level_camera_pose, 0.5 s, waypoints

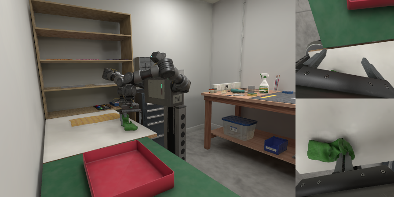R -209 379 1382, 5 100 -5, -50 6 86, 4. L -122 334 1053, 0 100 0, -99 0 -16, 110. Base. Camera 461, -1 17 99, 100 3 0
R448595595505600495450506586004 L470583513500600500401500484110 B500500500

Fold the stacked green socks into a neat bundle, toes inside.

R456590580502600498475502597001
